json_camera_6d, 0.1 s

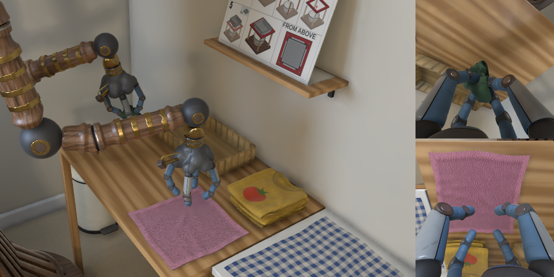R -51 167 1438, -5 85 52, 16 -50 85, 69, tips 0 -44 179, 44 0 179, 0 44 179, -44 0 179. L -295 -91 1696, 14 76 63, -92 33 -19, 21, tips 0 12 178, 27 0 175, 1 -28 176, -13 -5 179. Base. Camera 998, 5 -85 -52
{"right": {"position": [-0.051, 0.167, 1.438], "rotation": [-0.986, -0.129, 0.108, 0.159, -0.504, 0.849], "gripper": 0.069, "thumb": [0.000, -0.044, 0.179], "index": [0.044, 0.000, 0.179], "middle": [0.000, 0.044, 0.179], "ring": [-0.044, 0.000, 0.179]}, "left": {"position": [-0.295, -0.091, 1.696], "rotation": [0.357, 0.558, -0.749, -0.924, 0.330, -0.194], "gripper": 0.021, "thumb": [0.000, 0.012, 0.178], "index": [0.027, 0.000, 0.175], "middle": [0.001, -0.028, 0.176], "ring": [-0.013, -0.005, 0.179]}, "base": [0.000, 0.000, 0.000]}

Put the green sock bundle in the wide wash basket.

{"right": {"position": [-0.051, 0.168, 1.438], "rotation": [-0.986, -0.129, 0.108, 0.159, -0.504, 0.849], "gripper": 0.069, "thumb": [0.000, -0.044, 0.179], "index": [0.045, 0.000, 0.179], "middle": [0.000, 0.044, 0.179], "ring": [-0.044, 0.000, 0.179]}, "left": {"position": [-0.295, -0.091, 1.696], "rotation": [0.357, 0.558, -0.749, -0.924, 0.331, -0.194], "gripper": 0.005, "thumb": [0.000, -0.002, 0.170], "index": [0.015, 0.000, 0.169], "middle": [0.000, -0.015, 0.169], "ring": [0.011, 0.000, 0.165]}, "base": [0.002, -0.006, 0.000]}
